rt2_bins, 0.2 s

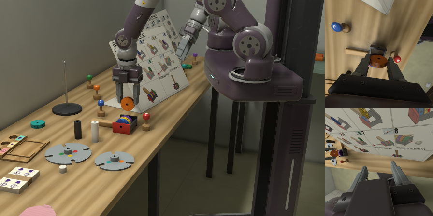R 200 -358 177, 44 27 -86, -30 -86 -42, 68. L 431 -11 103, -2 -3 -100, -93 36 1, 49. Base. Camera 461 1453 643, -10 -93 -36, -100 9 2

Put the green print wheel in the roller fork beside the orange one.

0 106 96 128 119 130 120 70 128 129 125 132 126 126 132 128 128 128
